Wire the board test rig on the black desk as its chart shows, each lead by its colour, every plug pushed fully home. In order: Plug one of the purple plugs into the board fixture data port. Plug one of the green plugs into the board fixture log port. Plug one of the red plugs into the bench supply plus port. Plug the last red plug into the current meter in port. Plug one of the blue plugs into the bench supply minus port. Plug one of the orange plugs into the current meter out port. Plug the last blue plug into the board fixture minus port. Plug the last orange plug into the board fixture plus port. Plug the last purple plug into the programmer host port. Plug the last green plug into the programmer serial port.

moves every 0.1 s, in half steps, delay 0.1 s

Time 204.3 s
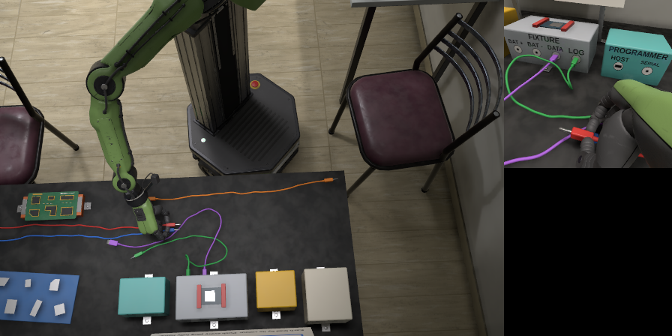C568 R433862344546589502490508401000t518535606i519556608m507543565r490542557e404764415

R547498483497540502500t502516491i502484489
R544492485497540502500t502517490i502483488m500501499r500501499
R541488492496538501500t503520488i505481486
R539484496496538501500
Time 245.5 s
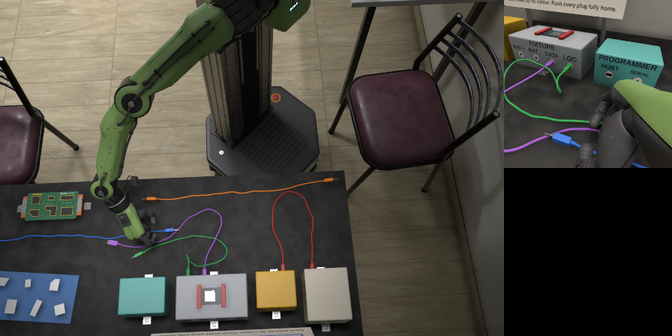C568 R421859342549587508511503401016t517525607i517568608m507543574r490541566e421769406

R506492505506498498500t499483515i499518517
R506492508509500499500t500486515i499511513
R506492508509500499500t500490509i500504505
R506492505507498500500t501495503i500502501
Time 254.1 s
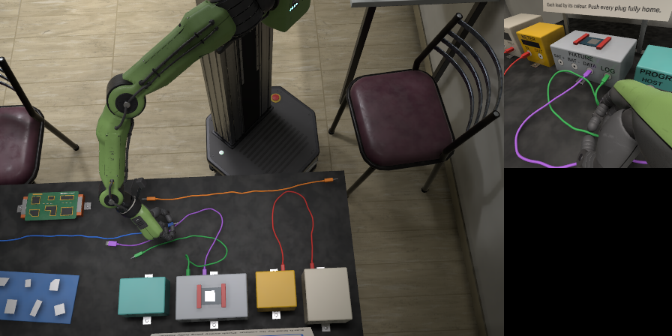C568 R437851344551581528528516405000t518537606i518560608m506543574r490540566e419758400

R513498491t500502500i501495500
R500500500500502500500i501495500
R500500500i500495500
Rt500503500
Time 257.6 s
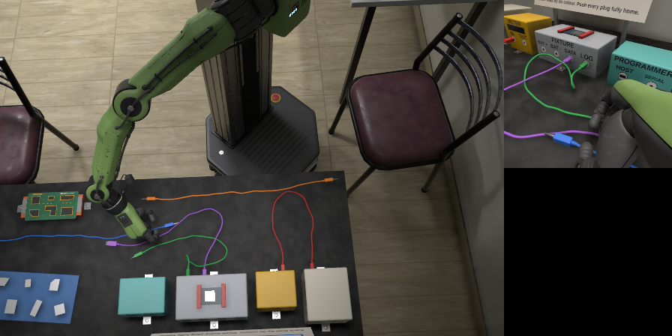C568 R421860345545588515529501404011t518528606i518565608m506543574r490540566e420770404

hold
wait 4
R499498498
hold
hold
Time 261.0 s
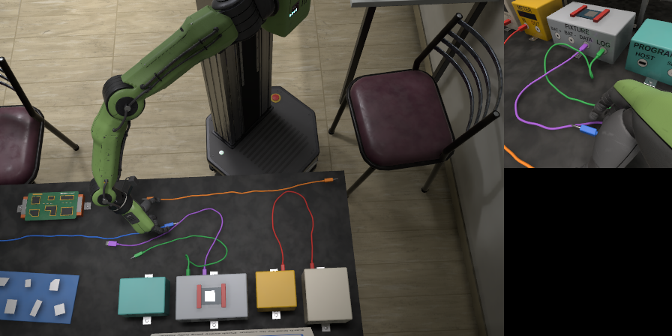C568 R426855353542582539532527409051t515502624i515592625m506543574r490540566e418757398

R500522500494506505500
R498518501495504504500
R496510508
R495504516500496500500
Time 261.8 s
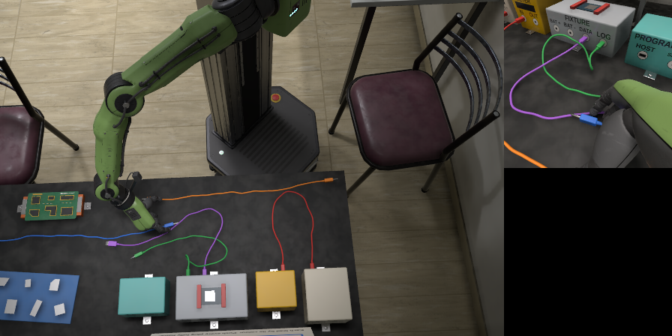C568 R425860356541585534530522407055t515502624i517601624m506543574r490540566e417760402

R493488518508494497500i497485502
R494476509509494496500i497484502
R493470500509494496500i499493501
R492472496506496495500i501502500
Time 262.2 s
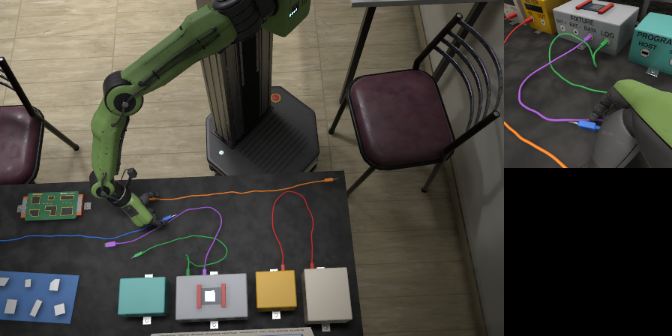C568 R423858359542583538534524409049t515502624i514588626m506543574r490540566e416759402

R496482498i501505499
hold
hold
hold
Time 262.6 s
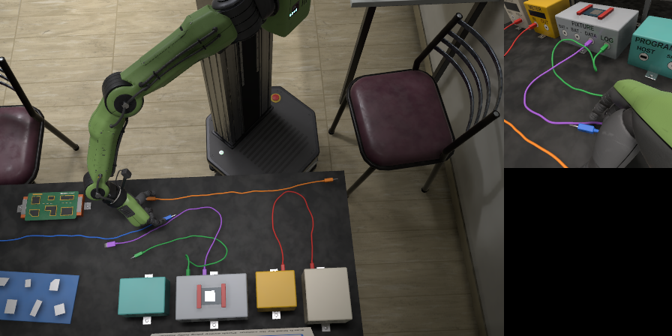C568 R422854358543581541537526411050t515502624i514591625m506543574r490540566e417758401

R490504500498496507500
R480510500493494515500
R479518498491492519500
R486522498491492519500
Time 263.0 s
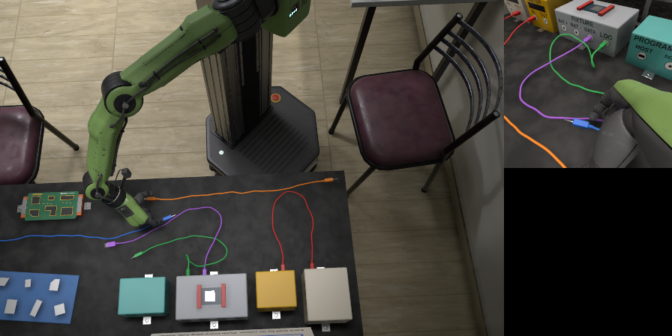C568 R419856358536584540537526411050t515502624i514591625m506543574r490540566e417757401

R494522499492496513500
R500518497494500509500
R510512490496504505500
R517504480
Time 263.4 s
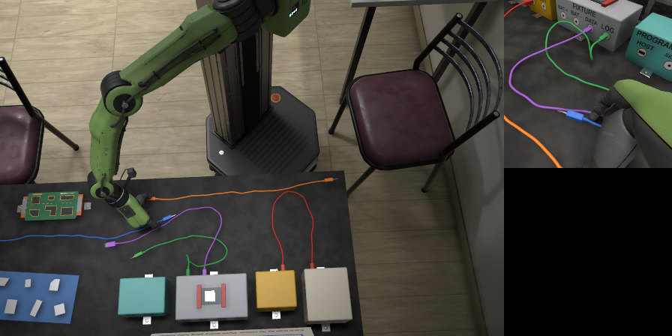C568 R418860357528589536537525410050t515502624i515591625m506543574r490540566e416757401

R527502473498504501500i500503500
R529502469500504503500i500504500
R529500472500504503500i500505500
R523498478i500507500
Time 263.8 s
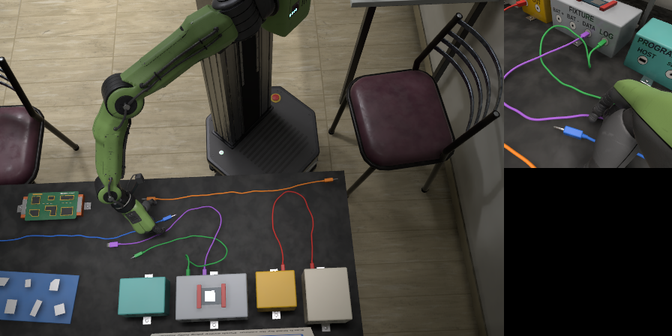C568 R423860352527590534534524409049t515502624i515588625m506543574r490540566e417756399

R515490487502500496500
R504482495502496489500i500505500
R492476499496492481500i501500500
R487474502489492475500i500497500
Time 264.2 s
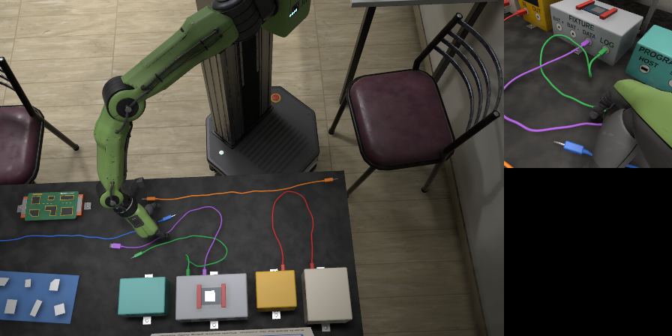C568 R425857349533588534537521410052t515502624i515595625m506543574r490540566e418757398

R482480503484494475500
R478488504480498480500
R477494502482500486500
R480498503488502494500
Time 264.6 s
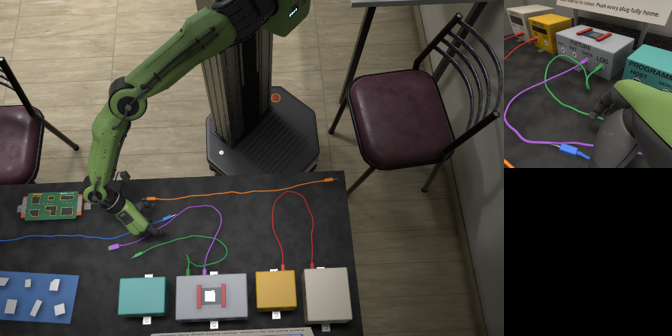C568 R422854349544586525541505409051t515502624i515592625m506543574r490540566e418764402

R488500501493502498500
R496500501
R500500500500500500500
hold
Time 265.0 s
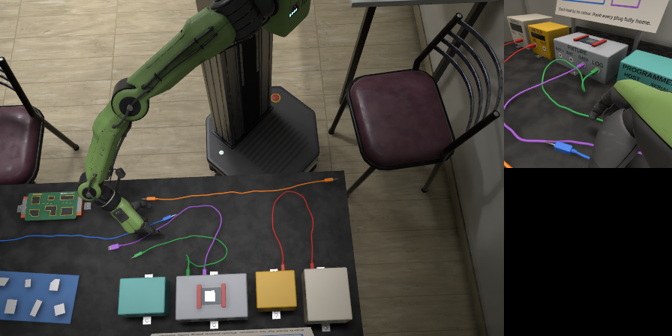C568 R419854349546587521541500409051t515502624i515592625m506543574r490540566e419768403

R501500502503500500500
R498502514508498504500
R494506526513496508500
R495510531521498515500
R496514528523500521500
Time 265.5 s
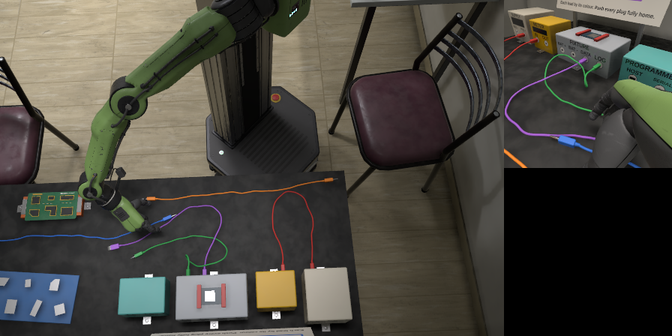C568 R419854352543587526542506409051t515502624i515592625m506543574r490540566e418765403

R498518521519502523500
R499522513513504521500
R499520506502504513500
R498518504498504507500
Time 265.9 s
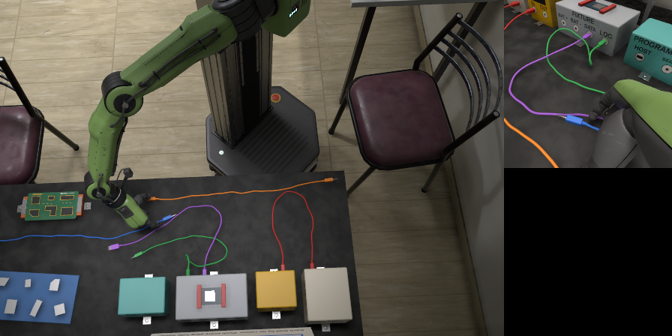C568 R418858357530588536538524411051t515502624i515592625m506543574r490540566e416757401

R498512501
hold
R501506502501500502500
hold
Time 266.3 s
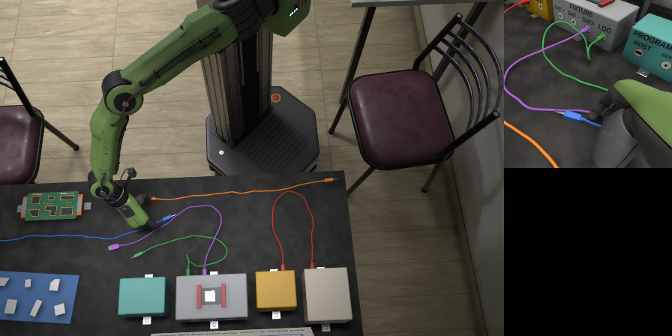C568 R417860357529590534536523409050t515502624i516591625m506543574r490540566e416758402

Ri498502500
R504504505i498504500
R509504499
R517506490502502503500i497505499
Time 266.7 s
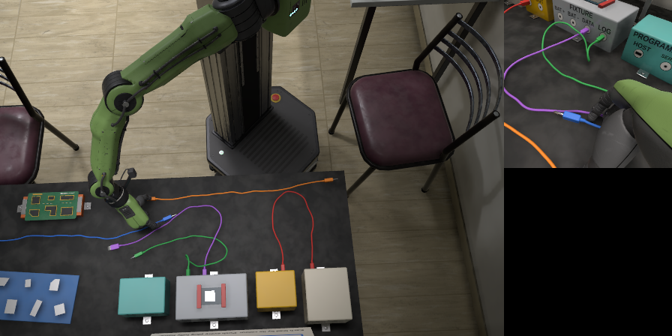C568 R418860357529590533536522409049t515502624i516589626m506543574r490540566e416758402

R524506485502504503500
R529504482502504503500i498512499
R531504478502504503500i499517499
R529504476502504503500i499519499
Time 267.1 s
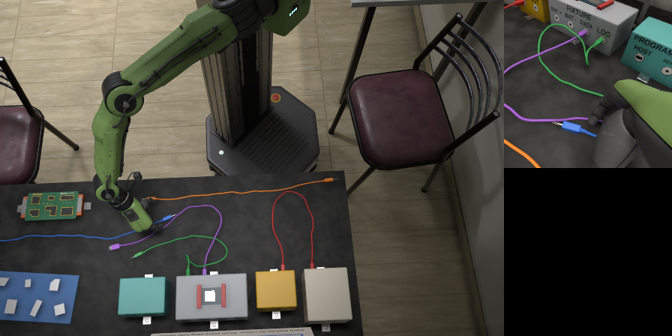C568 R421861353528591532533522408045t515502624i514581625m506543574r490540566e417757400

R526504481501504502500i500521498
R521504485501502502500i500523497
R516504491i500524497
Ri500524496
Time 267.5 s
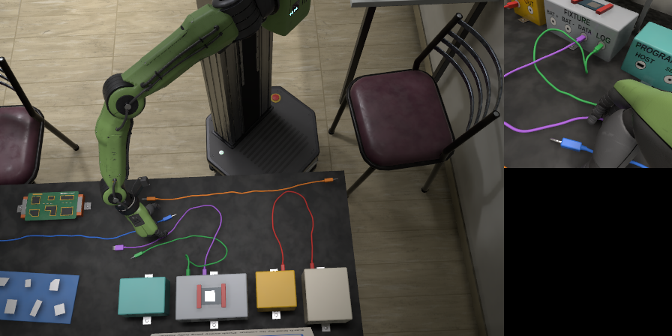C568 R425860349527591530530522407047t515502624i515585626m506543574r490540566e418756398

Ri500524496
R506506501i499524495
Ri499523495
Ri498523494
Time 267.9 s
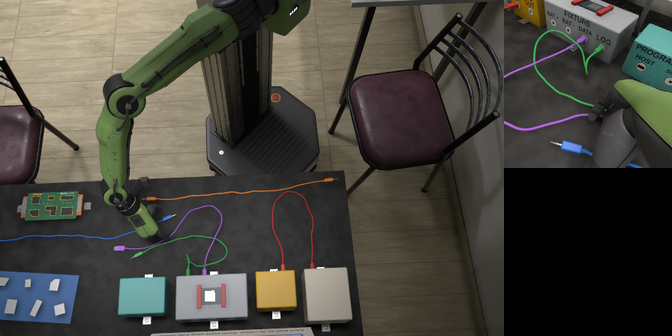C568 R425860349527591530530521407050t515502624i516590626m506543574r490540566e418756398

hold
R504500499507498500500t501504497i499502493
R501492502509496496500t501511490i499492486
R498482501507492490500t501513483i501483483
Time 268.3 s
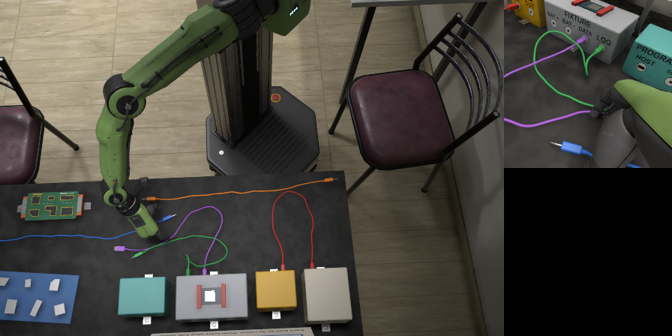C568 R425860348528591531531522408048t515505623i515594622m506543574r490540566e418757398

R491474504499492486500t500510486i501485489
R488474507493492483500t500509492i501488495
R486480505489492481500t501509497i501489499
R487486502487492482500t501505499i501495499
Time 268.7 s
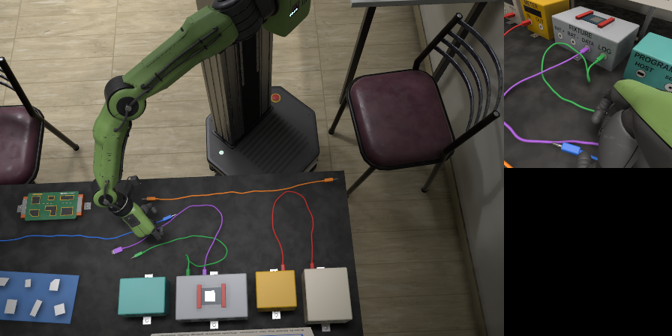C568 R424856349535588531539517409023t516520607i517572608m506543574r490540566e418758398

R488494504485494486500t501507500i501495500
R489498505486498491500t500500499i501496498m500500499r500500499
R488502507488500494500t500497500i500498500m500501500r500499500
R491502504492502496500t500501500m500500501r500499500
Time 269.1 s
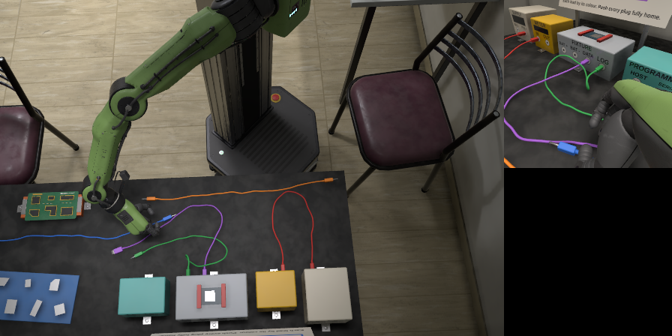C568 R421855349542587524543504410014t517525606i518566607m506543574r490540566e419765402

Rm500500501r500500501
Rt500504500r500501500
R502500499t500505498i501494498m500500499r500501499
Rt500501500i500499500m500500499r500500499
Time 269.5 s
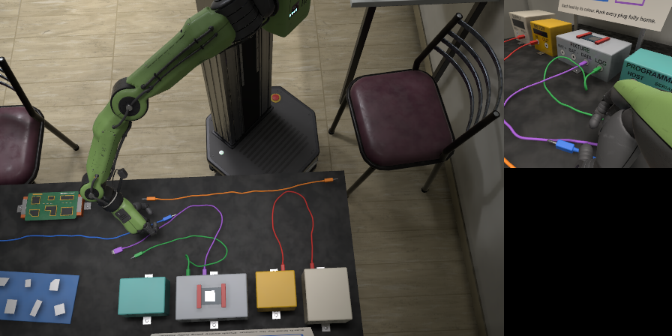C568 R420855349544587521542501409013t517527606i517566607m506543574r490540566e419767403

R500504500t500503499i500497499m500500499r500500499
R500514500t500499501i499503501m500500501r500500501e500514500
R500524500m500500501r500500501e500524500
R500524500e500524500
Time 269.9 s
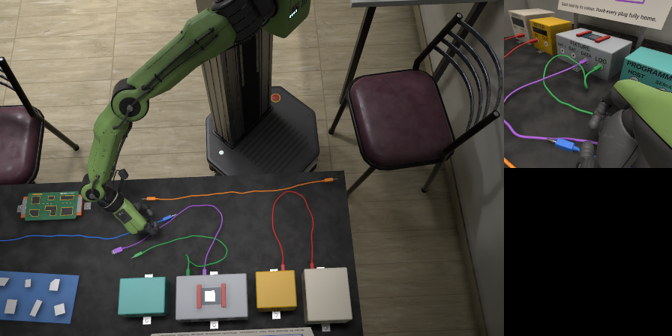C568 R420857349544587521542501409010t517529606i518565607m506543574r490540566e419768403

R500514500e500514500
hold
hold
R500496503503498500500t500495500i500504500
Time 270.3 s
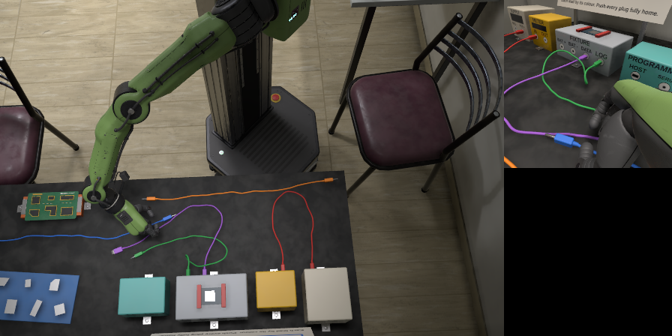C568 R420859349544587521542501409011t517528606i517566607m506543574r490540566e419772403

R498496507504498502500t498488502i498512500
R496494508507498502500t498485508i498520512
R496494508507498502500t498483515i498518517
R498492507506498501500t500485514i500511513
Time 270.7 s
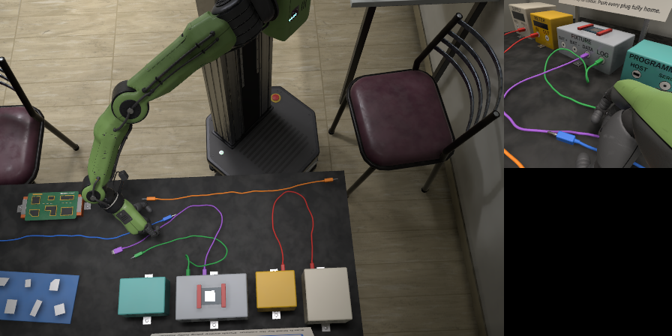C568 R420858351542587525543505410038t515512615i515587620m506543574r490540566e418769403

R498492507507498500500t503489509
R496492508508500501500t501496503i500502502
R497492510510500503500t501499501
R497492510511498505500t500499500
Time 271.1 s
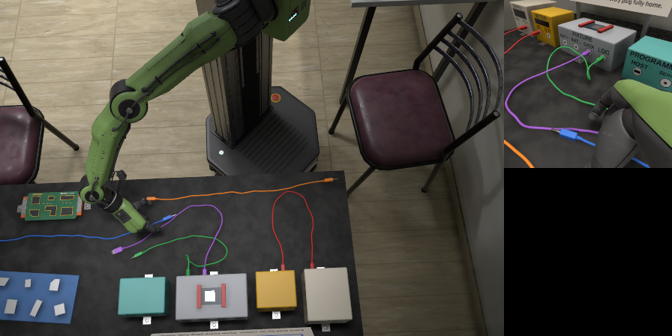C568 R419857352541586530543510410050t517502624i515591625m506543574r490540566e418767402

R497492510511498505500t498499500
R495492511511500505500
R497492510511500505500
R496492508510500503500
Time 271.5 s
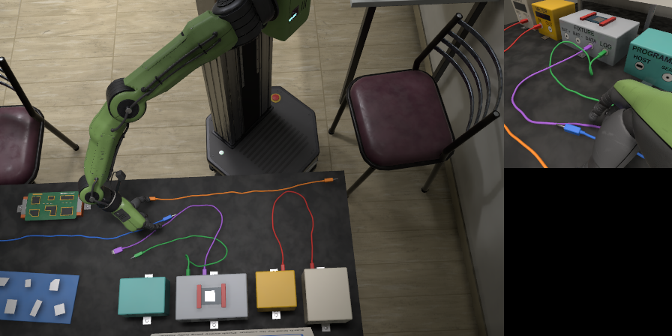C568 R418855355538585537544518412051t515502624i515592626m506543574r490540566e417764400

R498492507507498502500
R498494507506498501500
R498494507506498501500
R498494507506500501500
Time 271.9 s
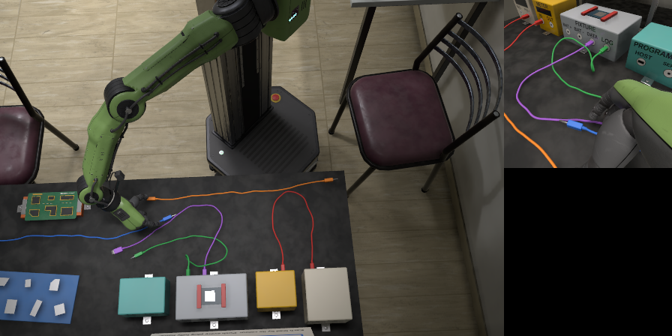C568 R417854356537583541544523413051t515502624i515592626m506543574r490540566e417761399

R499496506
R500498503503500500500
hold
R500498500
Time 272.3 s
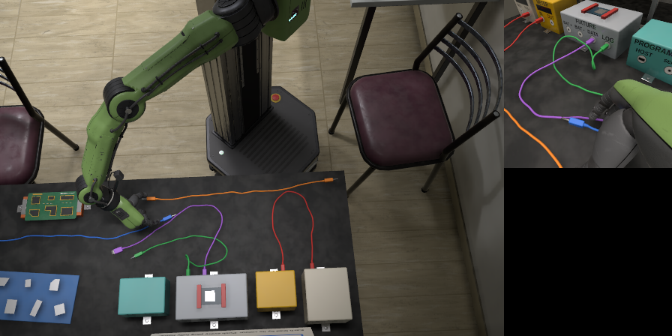C568 R417853357536582543544526414051t515502624i515592626m506543574r490540566e417760399

hold
R500500500
R502510503498502501500
R505520504498502504500
R505524504496504505500
R501524502495504506500
